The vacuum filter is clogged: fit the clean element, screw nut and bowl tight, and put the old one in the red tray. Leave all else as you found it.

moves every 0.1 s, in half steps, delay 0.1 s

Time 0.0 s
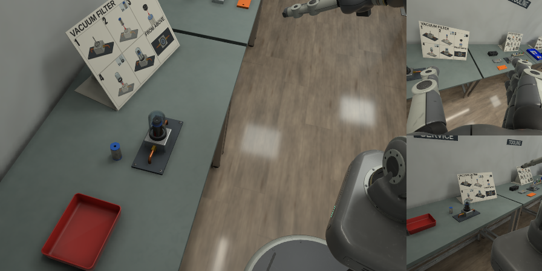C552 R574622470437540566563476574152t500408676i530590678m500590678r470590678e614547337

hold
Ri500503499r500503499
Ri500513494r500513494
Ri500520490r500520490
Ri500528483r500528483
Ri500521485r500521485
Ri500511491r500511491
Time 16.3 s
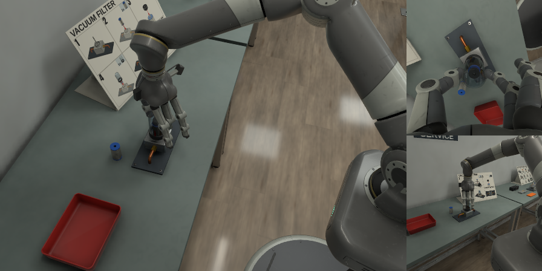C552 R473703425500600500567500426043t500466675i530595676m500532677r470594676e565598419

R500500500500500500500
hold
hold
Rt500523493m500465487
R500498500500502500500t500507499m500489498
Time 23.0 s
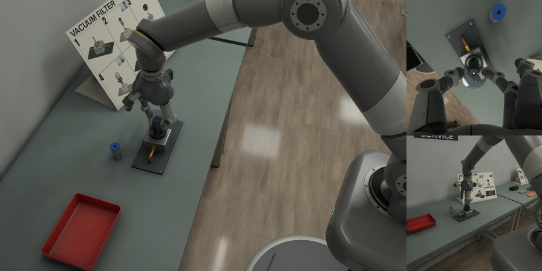C552 R473703426501600500429500570043t500465675i530596676m500531677r470595677e549583390

R499496502500470500500
R498496499500428500500
R499498497500406500500
R501498498500400500500
R501494498500428500500
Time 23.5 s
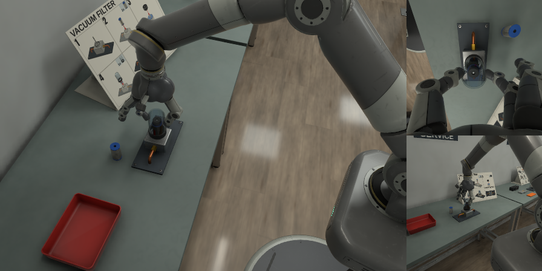C552 R472702425500600500403500523043t500465675i530596676m500531677r470595677e551583393

R501490498500470500500
R499476497500490500500
R501456498500492500500
R502438501500490500500
R502428501498486499500
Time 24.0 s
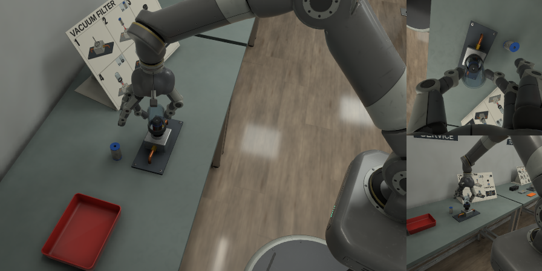C552 R472695425500600500400500495043t500465675i530596676m500531677r470595677e554581394

R500436500498488499500
R498454499500492500500
R500476500501496498500
R500492500
hold
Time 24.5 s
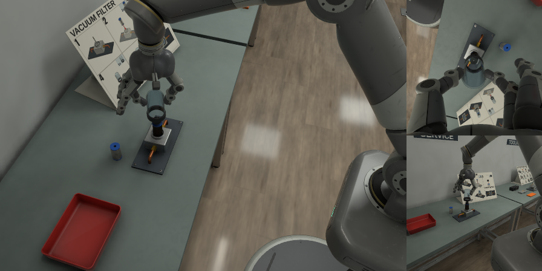C552 R473682425500600500401500487043t500465675i530596676m500531677r470595677e558576391

hold
R502500501500538500500
R499500502500576500500e496498491
R498500499500588500500
R500500500500588500500
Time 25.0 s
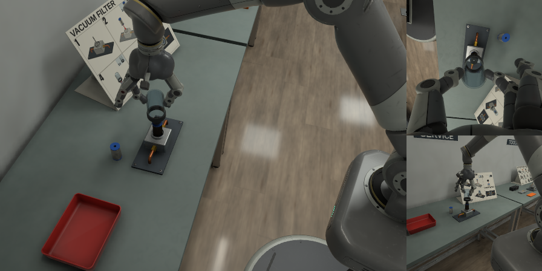C552 R472682425500600500403500524043t500465675i530596676m500531677r470595677e557576390

R502498501500590500500
R503498502499586502500
R515500510499560502500
R532502520500534500500
R548502529500530500500
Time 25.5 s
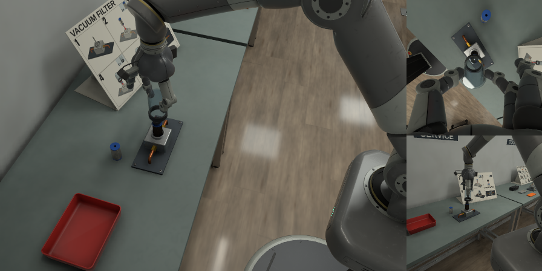C552 R475682427500600500442500581043t500465675i530596676m500531677r470595677e555575386

R555504533500534500500
R559504538500536500500
R558506535500536500500
R557512534501534498500
R550518530501532498500
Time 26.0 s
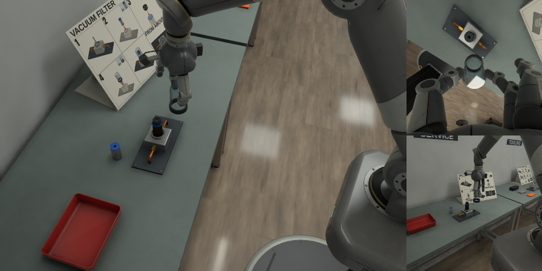C552 R490684436500600500471500596043t500465675i530596676m500531677r470595677e562570387

R543528526500532500500
R537536523500532500500
R534546521500534500500
R527554517500534500500
R521562512500536500500
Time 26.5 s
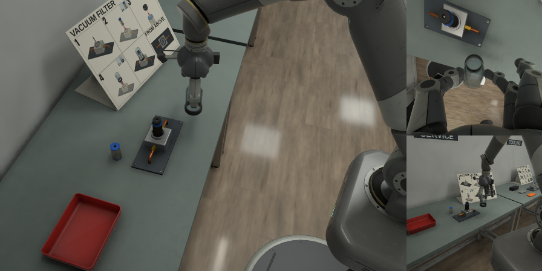C552 R501694443500600500503500600043t500465675i530596676m500531677r470595677e563570389

R514564508502536501500
R511566504503536499500
R505560503500532500500
R503550502500526500500
R502538501502520501500
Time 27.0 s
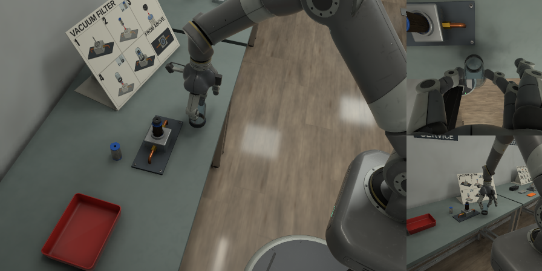C552 R504711445500600499535500594043t500465675i530596676m500531677r470595677e557577392

R500526500502510501500
R501518498
hold
R500502500
hold
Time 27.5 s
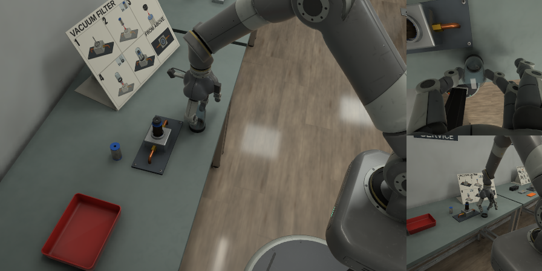C552 R504717445500600500541500591043t500465675i530596676m500531677r470595677e554580393

hold
Rt500525492i500499500m500463485
Rt500509498m500486497
Rt500499500i500501500m500501500
Rt500498500i500501500m500502500
Rt500497500m500502500
Rt500497500m500502500
Rt500497500m500502500
hold
Rt500499500i500514492m500502500r500515492
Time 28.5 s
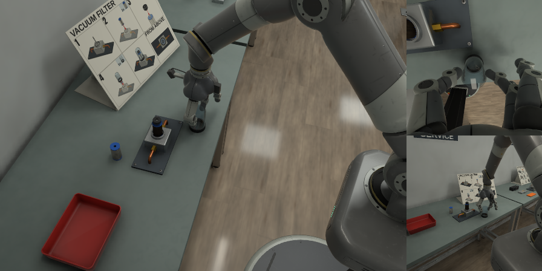C552 R504717445500600500541500591052t500461675i530596676m500536678r470595677e554580393

R500498500500502500500i500520488m500502500r500519490
Ri500520487r500517490
R500498500i500515489r500513491
R500494500t500499501i500510492r500509492
R500474500i500507495r500508493e516486500
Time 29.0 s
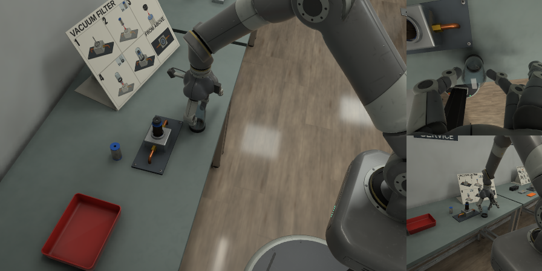C552 R504717445500600500542500591054t500460675i530619661m500538678r470617664e554580393

R500450500r500505496e523476492
R498430499500506500500r500509492
R492422493500514500500r500508493
R478428486500522500500r500504496
R463444477498526499500
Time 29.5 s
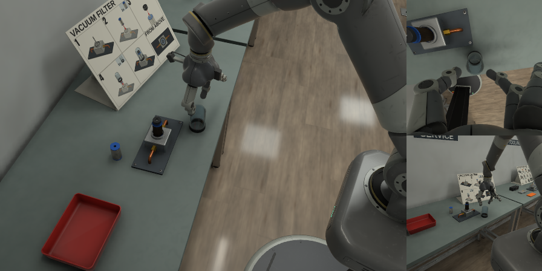C552 R503700444500600501549500587055t500459676i530624657m500538678r470624657e559574389

R442460465498530499500
R428474457498532499500i500500499
R423486453500532500500
R425492454500532500500i500501499
R432494458500528500500
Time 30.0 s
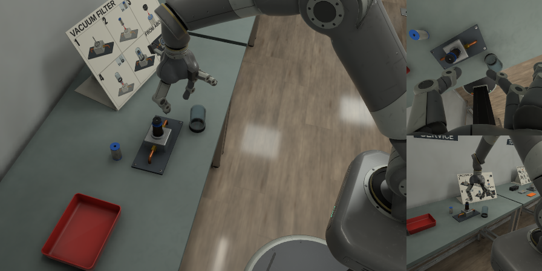C552 R485692433500600500572500569055t500459676i530624657m500538678r470625657e554574380

R444496464500524500500
R459498475500518500500
R476500485500510500500
R488500493
R497500498499502502500
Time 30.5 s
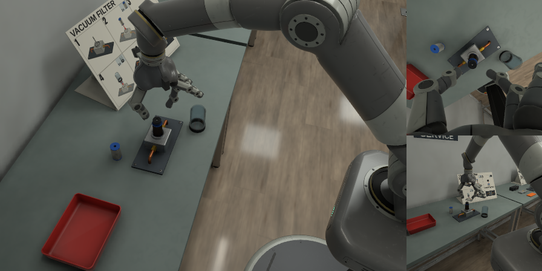C552 R473691426501600500583500556055t500459676i530625657m500538678r470625657e546578375

R498498499
hold
hold
hold
R502510501t500505500m500496501
R502520501
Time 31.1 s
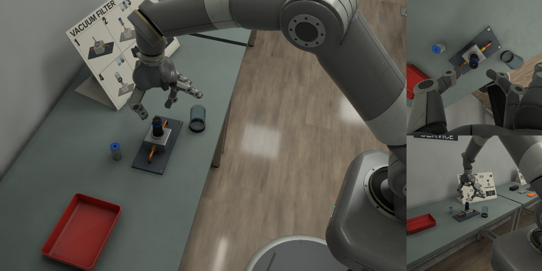C552 R473691426500600499583500555055t500459676i530625657m500538678r470625657e546579375

R500526500t500505500m500495500
R500528500t500506500m500494500
R500528500502500501500t500506500m500494500
R500526500t500506500m500495500
R500522500t500506500m500494500
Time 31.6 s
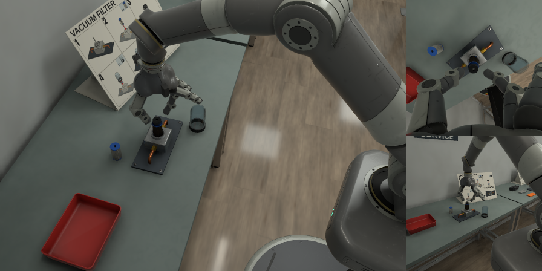C552 R473698426500600500583500555041t500467676i530625657m500530678r470625657e544581376

R500518500t500506500m500494500
R500512500t500506500m500494500
R500508500t500506500m500494500
Rt500506500m500494500
Rt500500499m500494500
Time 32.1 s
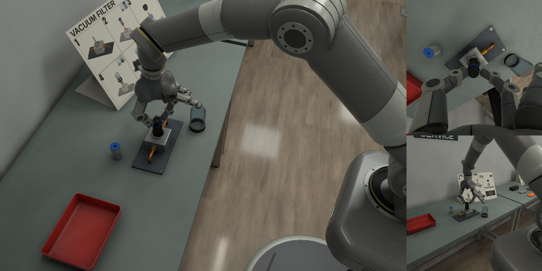C552 R473702426500600500583500555024t500474676i530625657m500522678r470625657e543583377

Rt500506498i500499501m500491497r500499501
Rt500518493i500494505m500474488r500495505
Rt500530486i500493506m500459476r500493506
R500498500500492500500t500533483i500492506m500455472r500493506
R500498500500456500500t500533484i500492506r500492506
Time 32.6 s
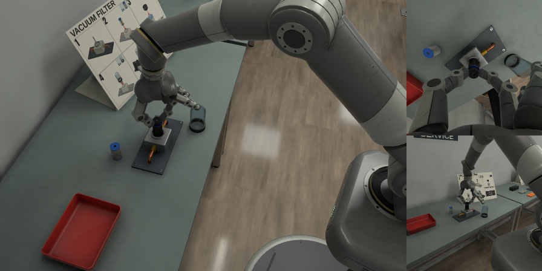C552 R473703426500600500583500556017t500477675i530619661m500518677r470619661e543583377

R502498501500416500500i500492506r500492506
R502498501500398500500t500531485i500492505r500492506
R501498503500396500500i500492505r500492505
R501496503500396500500i500492505r500492505e521498537
R501496503500396500500i500492505r500493504
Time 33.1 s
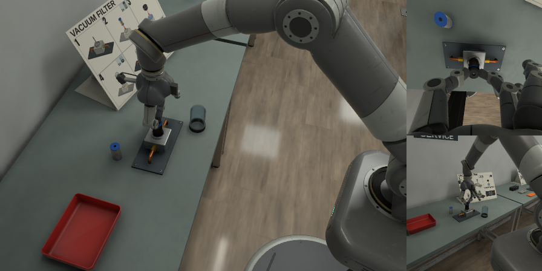C552 R473703426500600500516500599016t500478675i530607670m500518677r470608670e546583382

R501498503500396500500i500492505r500493504
R499498502500396500500i500492504
R499498502498396499500
R501498503498396499500r500497501
R501498503499394502500
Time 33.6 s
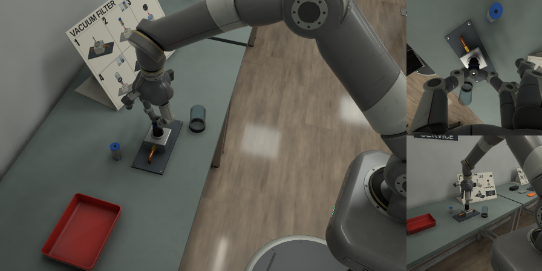C552 R472703425500600500426500567016t500478675i530596676m500518677r470600674e550583390

R499498502499394502500
R499498502500396500500i500498501r500497501
R499498502500396500500
R500498500500396500500
R500498500500396500500
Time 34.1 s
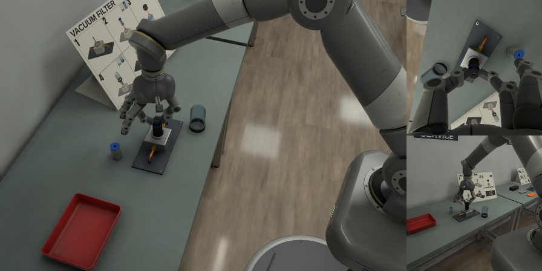C552 R473702425500600500404500473016t500478675i530595676m500518677r470596676e554584397

R500498500500396500500
R500498500500396500500e514512528
R500498500500396500500
R500498500500396500500
R500498500500396500500
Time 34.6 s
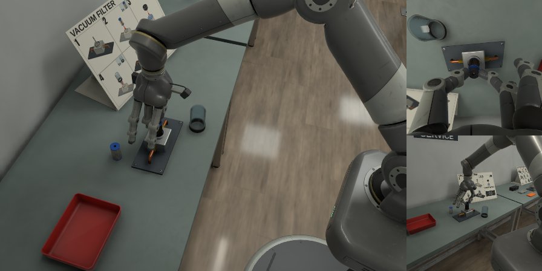C552 R473702425500600499470499404016t500478675i530594677m500518677r470595676e558587404

R500498500502398501500
R500498500502400501500
R500498500500404500500
R500498500500438500500
hold
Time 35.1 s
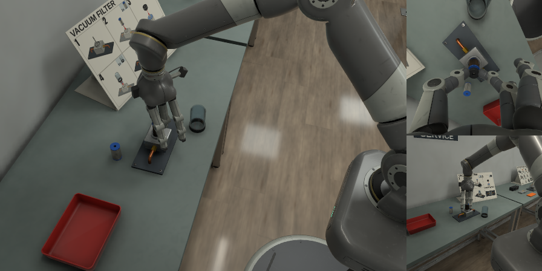C552 R473702425500600499558500419016t500478675i530594677m500518677r470595676e560590409

hold
R500498500500500500500
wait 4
R500496500
hold
hold
Rt500518493m500473488
R500496500502502501500t500502499m500497499
R500496500500506500500t500499500m500501500
